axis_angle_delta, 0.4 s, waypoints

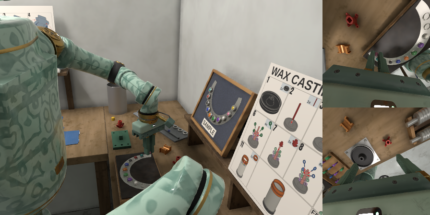R 456 -342 962, 0 0 -100, -8 -100 0, 110. L 388 196 892, 0 0 -100, -73 -69 0, 10. Base. Camera 417 -593 1394, 2 92 -39, 100 -1 1

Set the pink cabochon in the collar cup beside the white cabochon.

right position: 0.0 0.0 0.0; rotation: 0.83 -0.55 0.06 0.1
left position: -1.0 -9.5 0.0; rotation: -0.97 0.08 -0.23 0.2; gripper: 0.8
base: 0.0 0.0 0.0
